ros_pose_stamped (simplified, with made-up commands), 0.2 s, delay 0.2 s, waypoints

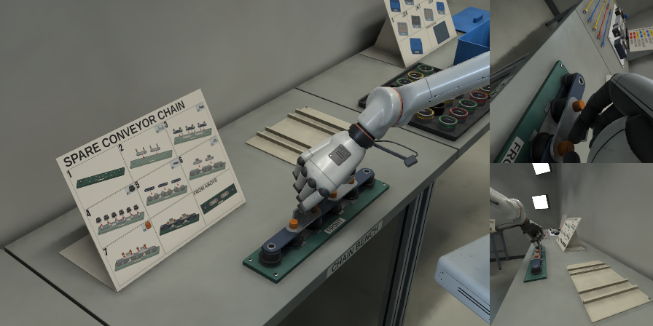R 381 417 65, 39 11 -91, -25 97 1, 3, tips 22 48 152, 26 82 155, 9 63 91, -14 60 81, -32 59 74. Base. Camera -556 1233 968, 70 -47 -54, -54 -84 3
pose: {position: {x: 0.3809, y: 0.4166, z: 0.0650}, orientation: {x: -0.124, y: 0.970, z: 0.031, w: 0.206}}
gripper: {position: 0.0034}
thumb: {thumb_x: 0.0223, thumb_y: 0.0480, thumb_z: 0.1522}
index: {index_x: 0.0258, index_y: 0.0818, index_z: 0.1553}
middle: {middle_x: 0.0095, middle_y: 0.0635, middle_z: 0.0911}
ring: {ring_x: -0.0141, ring_y: 0.0598, ring_z: 0.0812}
little: {little_x: -0.0317, little_y: 0.0590, little_z: 0.0737}
base: {forward: 0.0000, left: 0.0000, turn_left: 0.000}

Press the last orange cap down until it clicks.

pose: {position: {x: 0.3807, y: 0.4163, z: 0.0585}, orientation: {x: -0.123, y: 0.971, z: 0.035, w: 0.202}}
gripper: {position: 0.0112}
thumb: {thumb_x: 0.0235, thumb_y: 0.0426, thumb_z: 0.1539}
index: {index_x: 0.0247, index_y: 0.0872, index_z: 0.1557}
middle: {middle_x: 0.0095, middle_y: 0.0635, middle_z: 0.0913}
ring: {ring_x: -0.0144, ring_y: 0.0597, ring_z: 0.0813}
little: {little_x: -0.0313, little_y: 0.0591, little_z: 0.0740}
